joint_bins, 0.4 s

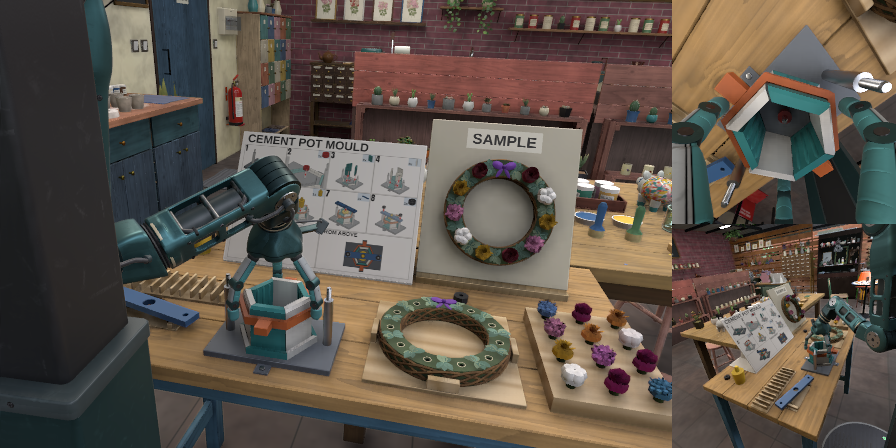R joints 47 -14 123 34 -86 125, 296 -139 88, 1 0 -100, -98 -21 -1, 139, tips 0 -78 153, 67 39 153, -67 39 153. Torso joints 751. Base. Camera -412 -325 520, 92 11 -37, 14 -99 4

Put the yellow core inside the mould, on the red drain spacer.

128 134 152 128 103 145 239 128 128 128 128 128 128 128 128 128 128 128 128 128
